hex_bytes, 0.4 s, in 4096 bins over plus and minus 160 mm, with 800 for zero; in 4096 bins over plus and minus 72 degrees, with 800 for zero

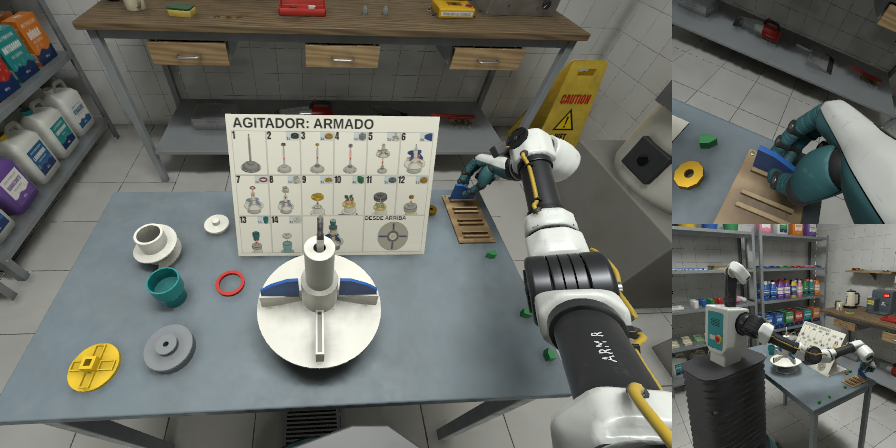R 352 560 605, -34 94 -2, -5 0 100, 8, tips 15 33 124, 24 56 125, 6 56 125, -10 40 66, -21 39 60. Base. Head -18 42. Camera 607, 3 76 65, 100 -4 0

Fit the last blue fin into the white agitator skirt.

800800800800800800FF58018557EA7F67C57EF8017D37EB800800800800800800800800800800800
